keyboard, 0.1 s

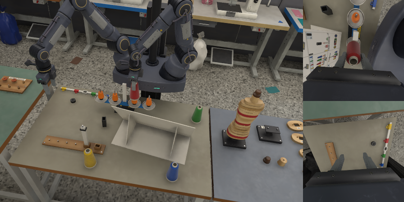R -489 862 944, 0 100 0, 15 0 99, 60. L -41 881 1020, 1 100 0, 15 0 99, 44. Base. Camera 1099, 4 70 71, 100 -6 0

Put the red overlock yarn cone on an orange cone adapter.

L> f13 x16
